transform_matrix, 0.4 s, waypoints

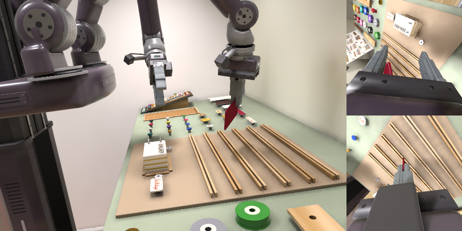R 492 -123 138, -6 26 -96, 81 -56 -20, 2. L 290 -42 170, -2 -71 -71, -11 70 -70, 70. Base. Camera 275 -832 292, 5 97 -23, 99 -9 -12
right matrix: 0.586 0.808 -0.058 0.492 0.791 -0.556 0.256 -0.123 0.175 -0.196 -0.965 0.138; gripper: 0.002
left matrix: -0.994 -0.108 -0.016 0.290 -0.066 0.704 -0.707 -0.042 0.088 -0.702 -0.707 0.170; gripper: 0.070
base: 0.000 0.000 0.000

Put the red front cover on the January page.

right matrix: 0.860 0.506 -0.067 0.424 0.477 -0.750 0.458 -0.113 0.182 -0.426 -0.886 0.139; gripper: 0.000
left matrix: -1.000 0.022 -0.013 0.289 0.025 0.710 -0.704 -0.042 -0.006 -0.704 -0.710 0.170
